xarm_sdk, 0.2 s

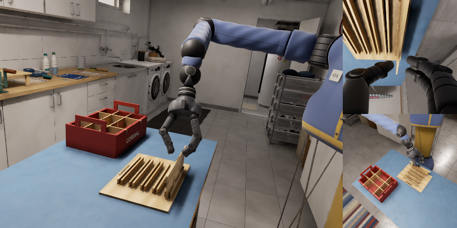R 718 56 995, 12 53 -84, -94 33 6, 26, tips 0 -25 176, 15 24 178, -15 24 178. Camera 847 785 1330, -12 -95 -29, -99 10 10
arm.set_servo_cartesian([717.7, 55.6, 994.8, 175.6, 32.5, -111.4])
arm.set_gripper_position(147)
arm.move_thumb(0.0, -25.0, 176.2)
arm.move_index(15.2, 23.9, 178.0)
arm.move_middle(-15.2, 23.6, 177.7)

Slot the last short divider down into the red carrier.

arm.set_servo_cartesian([717.6, 55.6, 978.6, 176.1, 32.8, -111.1])
arm.set_gripper_position(104)
arm.move_thumb(0.0, -21.1, 176.2)
arm.move_index(15.2, 18.9, 178.0)
arm.move_middle(-15.2, 19.6, 177.7)
